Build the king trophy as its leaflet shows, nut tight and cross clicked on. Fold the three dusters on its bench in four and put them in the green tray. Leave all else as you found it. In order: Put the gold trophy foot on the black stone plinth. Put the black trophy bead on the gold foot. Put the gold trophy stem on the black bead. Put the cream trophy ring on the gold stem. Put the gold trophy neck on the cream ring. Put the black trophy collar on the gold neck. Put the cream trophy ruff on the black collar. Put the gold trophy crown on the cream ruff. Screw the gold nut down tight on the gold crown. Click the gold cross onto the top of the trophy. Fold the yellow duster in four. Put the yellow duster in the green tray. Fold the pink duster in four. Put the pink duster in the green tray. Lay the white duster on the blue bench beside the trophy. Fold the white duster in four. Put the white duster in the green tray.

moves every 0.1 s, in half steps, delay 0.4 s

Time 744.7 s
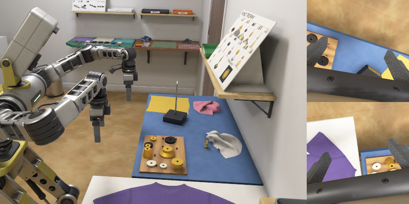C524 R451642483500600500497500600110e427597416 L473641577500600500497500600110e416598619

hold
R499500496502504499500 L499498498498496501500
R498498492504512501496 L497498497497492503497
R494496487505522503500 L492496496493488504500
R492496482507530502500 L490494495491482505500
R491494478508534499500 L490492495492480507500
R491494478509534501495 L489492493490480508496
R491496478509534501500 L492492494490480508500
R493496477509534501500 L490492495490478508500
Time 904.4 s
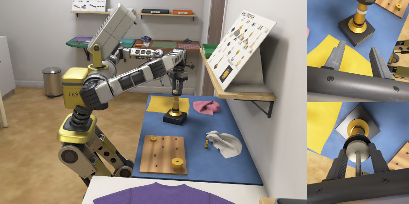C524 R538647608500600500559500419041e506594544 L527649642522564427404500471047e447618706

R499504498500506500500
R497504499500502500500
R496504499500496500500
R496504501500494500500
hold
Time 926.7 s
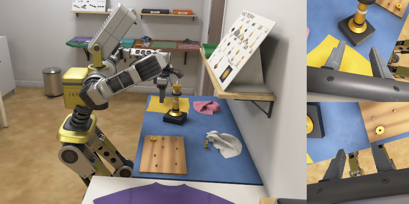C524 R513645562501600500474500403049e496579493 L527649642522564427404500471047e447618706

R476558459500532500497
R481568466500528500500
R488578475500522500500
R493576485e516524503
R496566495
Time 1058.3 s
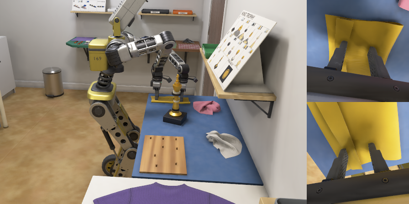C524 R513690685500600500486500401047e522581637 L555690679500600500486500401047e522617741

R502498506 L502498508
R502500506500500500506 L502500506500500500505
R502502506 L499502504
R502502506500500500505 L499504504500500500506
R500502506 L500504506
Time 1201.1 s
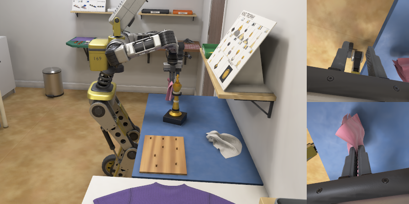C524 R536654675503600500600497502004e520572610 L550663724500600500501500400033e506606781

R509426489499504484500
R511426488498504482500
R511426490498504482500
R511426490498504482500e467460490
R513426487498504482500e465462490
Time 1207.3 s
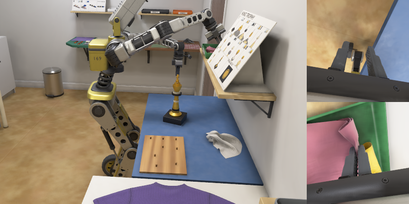C524 R609593653557582494581443491004e518565620 L550663724500600500501500400033e506605781

R518496496499500492503
R521496500499500490500
R523494499498500488500
R524492496498500486500
R522490497499500485500
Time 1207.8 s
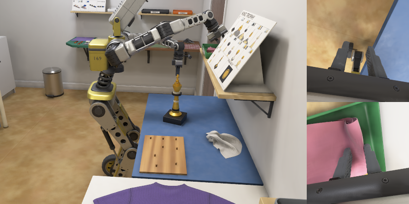C524 R613593652562578493578438491028e518566621 L550663724500600500501500400033e506605781

R520488498498500488500
R516482499499500490500
R509474501499500492500
R500466500500500494505
R488452502
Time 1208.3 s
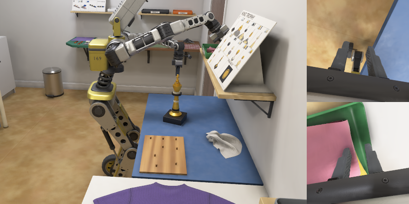C524 R619590651571570492570429492028e519567622 L550663724500600500501500400033e506605781

R475442502
R459438505499500504500
R449440504501500508500
R441444507501500510500
R439450505501500510500
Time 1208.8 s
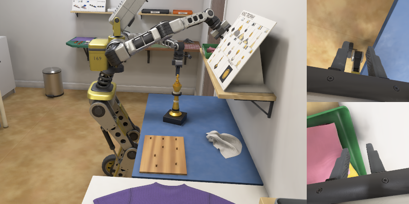C524 R619581652574567492566426492033e517563623 L550663724500600500501500400033e506605781

R439460507501500510500
R445470505501500508500e475468487
R468484504
R490496501501500502500
hold
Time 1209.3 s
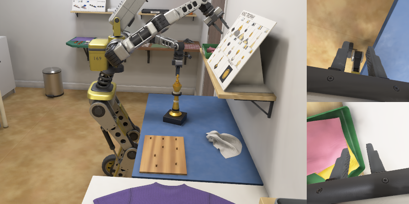C524 R604566653569572493572431492033e510554620 L550663724500600500501500400033e506605781

hold
R480502492
R458506480
R438506465
R424510461
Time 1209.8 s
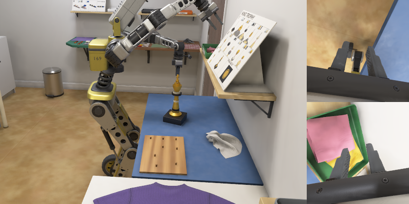C524 R598563654567574493574433492033e508551619 L550663724500600500501500400033e506605781

R419512459
R419512457501502502500
R423514451504508501500e449496428
R428516446510512499500e447502429
R438520438516520499500e450512430
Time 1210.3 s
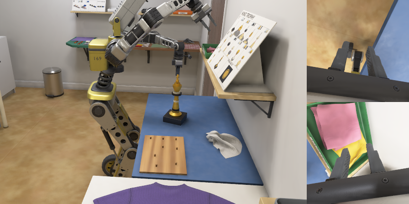C524 R581566645567574493573432492033e498547598 L550663724500600500501500400033e506605781

R447522435518526498500
R461520437520528496500
R470518440522530495500
R475518443522530497500
R480518445520530498500e486536458
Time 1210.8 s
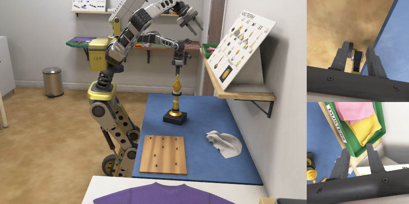C524 R564570632568573492570432477033e485549578 L550663724500600500501500400033e506606781

R485518448520530496500
R490518449522530495500
R490516451521528493500
R492516450519528494500
R493516452520530496500e492534475
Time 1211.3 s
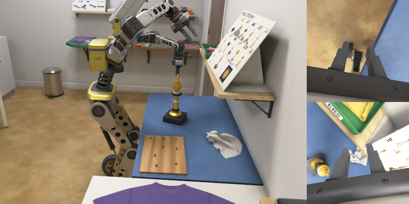C524 R557575616568572487556437446033e478557566 L550663724500600500501500400033e506605781

R493516454522530495500e494536477
R495516453522530495500
R495516451522530495500
R493518452522528495500
R493518452522528495500
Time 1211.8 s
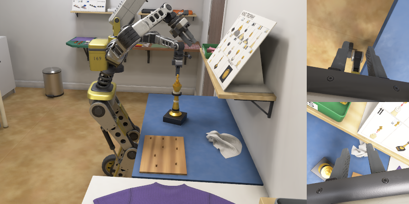C524 R554579602568571483534448422033e475567558 L550663724500600500501500400033e506605781

R495518451519530494500
R494520449519530494500
R493522447522530495500
R495526445522530495500
R494528443520530496500
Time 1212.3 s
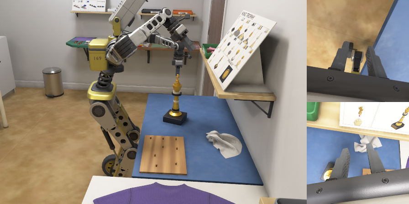C524 R553584589566572479508465407033e470575553 L550663724500600500501500400033e506605781

R493532441519530494500
R494540437519530494500
R495546432519528494500
R496554430515524495500
R499560431511520496500
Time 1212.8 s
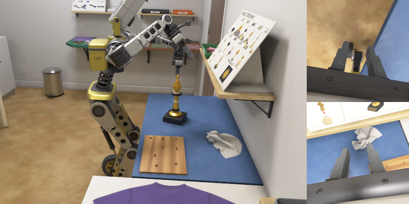C524 R551592572563573474476487404033e465586549 L550663724500600500501500400033e506605781

R500566435506514500500
R499568439502508499500
R499562446500506500500
R500554454500504500500e482530502
R502542466500504500500e488526502
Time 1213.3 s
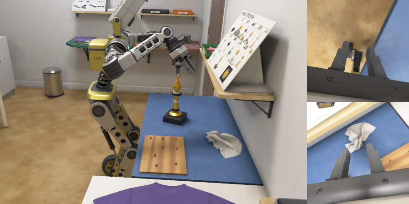C524 R550607554560574471457500410033e457598546 L550663724500600500501500400033e506605781

R502528474
R500516487
hold
R500500500
hold
